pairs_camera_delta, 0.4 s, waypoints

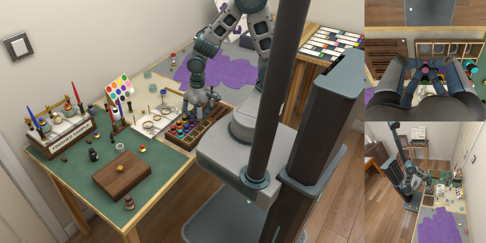R 64 -23 1184, 4 75 66, -99 11 -6, 21, tips 0 -20 157, 20 0 157, 0 20 157, -20 0 157. Base. Camera 1595, -3 -74 -67

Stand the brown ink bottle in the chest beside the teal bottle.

position x=+0 y=-8 z=-8 rotation rx=+0.3 ry=-0.2 rz=+0.4 grip=+6 thumb thumb_x=+0 thumb_y=-2 thumb_z=+0 index index_x=+2 index_y=+0 index_z=+0 middle middle_x=+0 middle_y=+3 middle_z=+0 ring ring_x=-3 ring_y=+0 ring_z=+0 | base forward=+0 left=+0 turn_left=+0.0
